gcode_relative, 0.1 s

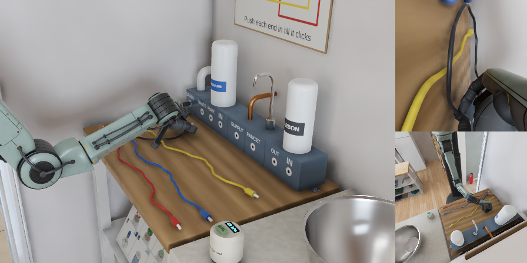R 635 423 874, 67 41 -62, -48 87 5, 0, tips 16 42 127, 26 68 131, 8 54 76, -14 52 67. Base. Camera 568 -889 1465, 6 91 -41, 100 -7 0

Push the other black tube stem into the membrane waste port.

G91 G1 X0.0 Y-0.2 Z-4.2
M100 (thumb) -0.3 -2.2 1.4
M100 (index) -0.6 1.8 1.7
